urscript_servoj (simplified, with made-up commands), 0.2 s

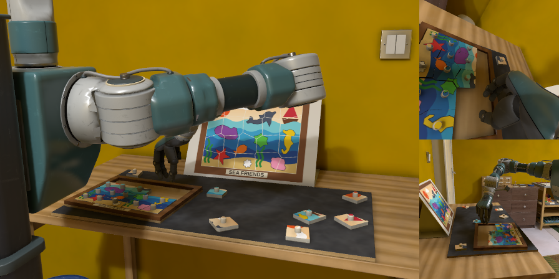R joints 99 47 -112 115 81 -38 14, 489 -35 70, 0 0 -100, 53 85 0, 25, tips 15 27 125, 24 67 126, 6 67 125, -10 40 66, -21 39 60. Torso joints 603. Base. Camera -539 -505 432, 92 31 -23, 31 -95 -2
servoj([1.7294, 0.8268, -1.9467, 2.0043, 1.4103, -0.6571, 0.2400])
rq_move(188)
set_thumb([0.015, 0.027, 0.125])
set_index([0.024, 0.067, 0.126])
set_middle([0.006, 0.067, 0.125])
set_ring([-0.010, 0.040, 0.066])
set_little([-0.021, 0.039, 0.060])
set_torso([0.603])
set_base([0.000, 0.000, 0.0000])

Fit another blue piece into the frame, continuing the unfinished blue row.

servoj([1.7277, 0.9537, -1.9500, 1.9829, 1.3884, -0.6815, 0.2672])
rq_move(187)
set_ring([-0.010, 0.040, 0.065])
set_torso([0.605])
set_base([0.000, 0.000, 0.0001])
